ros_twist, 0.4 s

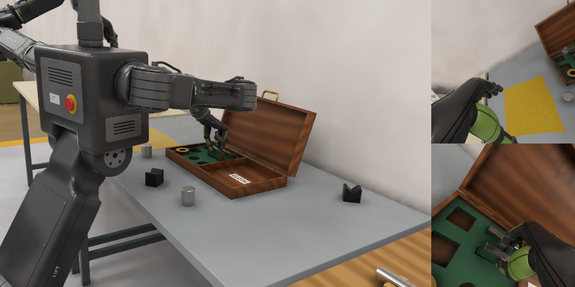R 524 10 59, -4 -8 -100, 94 -35 -1, 8, tips 13 35 123, 23 58 124, 5 59 125, -10 43 56, -22 42 51. L 311 398 404, 0 0 -100, -100 0 0, 96, tips 15 12 123, 21 -106 124, 4 -106 125, -13 -107 122, -28 -104 102. Base. Camera -559 -951 522, 72 63 -29, 67 -74 4

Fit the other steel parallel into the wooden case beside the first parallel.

right_twist: {linear: {x: 0.000, y: 0.001, z: -0.019}, angular: {x: 0.00, y: 0.00, z: -0.02}}
right_gripper: {position: 0.000}
right_thumb: {thumb_x: 0.000, thumb_y: 0.000, thumb_z: 0.000}
right_index: {index_x: 0.000, index_y: 0.000, index_z: 0.000}
right_middle: {middle_x: 0.000, middle_y: 0.000, middle_z: 0.000}
right_ring: {ring_x: 0.000, ring_y: 0.000, ring_z: 0.000}
right_little: {little_x: 0.000, little_y: 0.000, little_z: 0.000}
left_twist: {linear: {x: 0.000, y: 0.000, z: 0.000}, angular: {x: 0.00, y: 0.00, z: 0.00}}
left_gripper: {position: 0.096}
left_thumb: {thumb_x: 0.000, thumb_y: 0.000, thumb_z: 0.000}
left_index: {index_x: 0.000, index_y: 0.000, index_z: 0.000}
left_middle: {middle_x: 0.000, middle_y: 0.000, middle_z: 0.000}
left_ring: {ring_x: 0.000, ring_y: 0.000, ring_z: 0.000}
left_little: {little_x: 0.000, little_y: 0.000, little_z: 0.000}
cmd_vel: {linear: {x: 0.000, y: 0.000}, angular: {z: 0.000}}
